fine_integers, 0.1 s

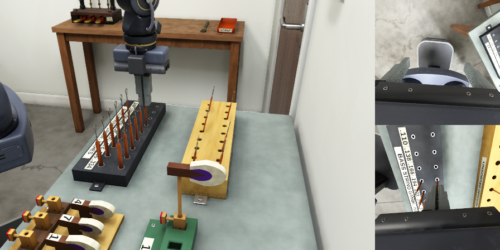R 373 -362 95, 0 0 -100, 65 -76 0, 3. L 377 -5 286, 0 0 -100, 0 -100 0, 110. Camera 23 -953 417, 54 68 -50, 78 -63 0
37277,-36160,9508,29439,10948,50,283,37744,-482,28575,-31401,2,33,11000

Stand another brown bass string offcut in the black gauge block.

37284,-36174,8895,29444,10942,56,0,37730,-481,28578,-31412,-10,38,11000
